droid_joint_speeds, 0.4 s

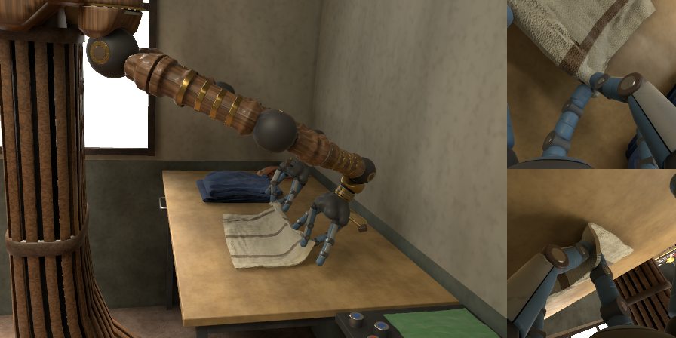R joints 29 71 -102 58 99 -95 -149, 669 -216 882, -52 5 -85, -85 -2 52, 0, tips 0 -11 182, 116 0 177, 0 7 182, -116 0 177. L joints 25 69 -97 52 95 -97 29, 689 195 882, -52 -5 -85, -85 1 52, 2, tips 0 10 180, 116 0 177, 2 -11 179, -115 0 177. Torso joints 454. Base. Camera 133 -1509 1484, 25 93 -26, 97 -24 7

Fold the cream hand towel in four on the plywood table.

[-0.11, -0.03, 0.02, -0.22, 0.00, -0.03, -0.11, 1.00, 0.000, 0.000, 0.000, 0.000, 0.000, 0.000, 0.000, 0.000, 0.000, 0.000, 0.000, 0.000, -0.11, -0.02, 0.03, -0.23, 0.00, 0.00, -0.12, 1.00, 0.000, 0.000, 0.000, 0.000, 0.000, 0.000, 0.000, 0.000, 0.000, 0.000, 0.000, 0.000, 0.000, 0.000, 0.000, 0.000]
